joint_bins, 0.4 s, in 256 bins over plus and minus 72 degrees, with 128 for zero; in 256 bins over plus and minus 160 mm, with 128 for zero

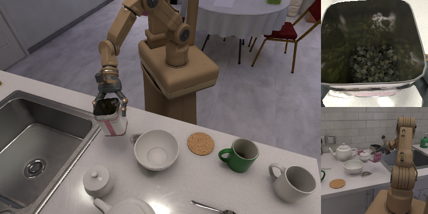R joints 74 35 98 70 48 -33, 325 -382 149, 76 -29 -58, -42 -90 -11, 67, tips 0 -44 122, 10 38 123, -10 38 123. Torso joints 504. Camera 787 -390 627, -64 26 -73, 40 92 -2

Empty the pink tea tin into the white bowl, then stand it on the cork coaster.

107 110 140 127 119 171 127 128 128 128 128 128 128 128 128 128 128
